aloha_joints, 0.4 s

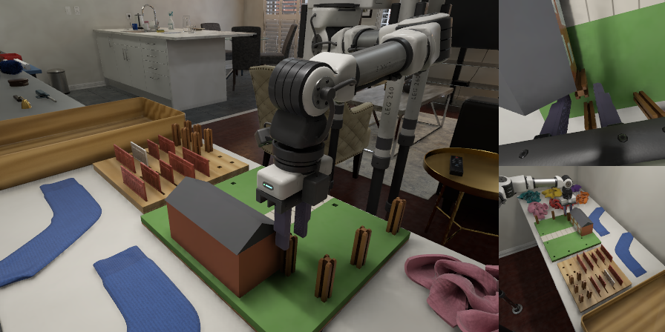R joints -61 97 99 72 81 84 85, 804 267 99, 0 0 -100, -100 8 0, 32. Torso joints 601. Base. Camera 1141 483 406, -67 -60 -43, -67 74 0
[-1.058, 1.687, 1.730, 1.251, 1.408, 1.461, 1.481, 0.29, 0.601, 0.000, 0.000, 0.000]

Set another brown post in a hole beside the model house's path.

[-1.117, 1.756, 1.681, 1.328, 1.363, 1.512, 1.461, 0.29, 0.601, 0.000, 0.000, 0.000]
